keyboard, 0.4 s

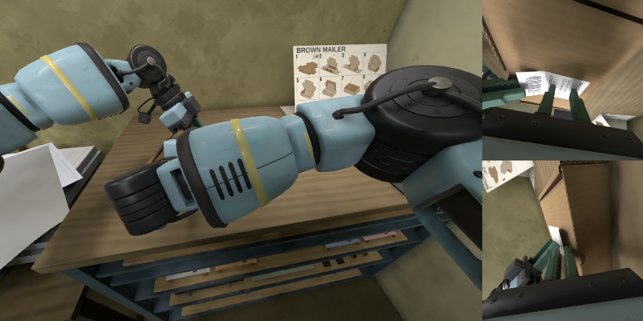R -100 262 328, 10 42 90, -5 91 -41, 8. L -98 264 404, 51 86 -1, 7 -3 100, 28. Base. Head -1 40. Camera 354, 0 64 77, 100 0 0

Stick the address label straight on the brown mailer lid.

R> a2 r3 s27 L> r1
